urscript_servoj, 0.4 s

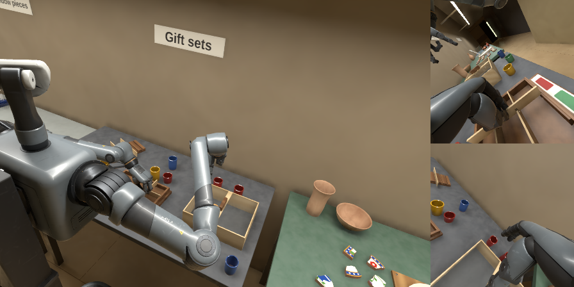R joints -1 68 14 129 67 -79 20, 500 -359 1090, -1 0 -100, 98 20 -1, 96, tips 17 -13 122, 29 106 123, 6 107 125, -13 41 67. L joints 42 44 -67 120 67 -48 -18, 401 -66 891, -1 -12 -99, 3 99 -12, 0, tips 16 -39 123, 24 -53 125, 6 -53 124, -14 -43 56. Torso joints 704. Base. Camera -286 -624 1737, 80 27 -53, 39 -91 12
servoj([-0.0188, 1.1824, 0.2375, 2.2499, 1.1619, -1.3788, 0.3575]) # right
rq_move(0) # right
set_thumb([0.017, -0.013, 0.122]) # right
set_index([0.029, 0.106, 0.123]) # right
set_middle([0.006, 0.107, 0.125]) # right
set_ring([-0.013, 0.041, 0.067]) # right
servoj([0.7357, 0.7632, -1.1669, 2.0938, 1.1711, -0.8362, -0.3092]) # left
rq_move(255) # left
set_thumb([0.016, -0.039, 0.123]) # left
set_index([0.024, -0.053, 0.125]) # left
set_middle([0.006, -0.053, 0.124]) # left
set_ring([-0.014, -0.043, 0.056]) # left
set_torso([0.704])
set_base([0.000, 0.000, 0.0000])

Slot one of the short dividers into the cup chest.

set_index([0.029, 0.106, 0.124]) # right
servoj([0.7186, 0.7491, -1.1854, 2.0611, 1.1587, -0.8142, -0.3340]) # left
set_thumb([0.021, -0.071, 0.106]) # left
set_index([0.022, -0.033, 0.115]) # left
set_middle([0.006, -0.038, 0.116]) # left
set_ring([-0.013, -0.043, 0.056]) # left
set_base([0.000, 0.000, 0.0002])
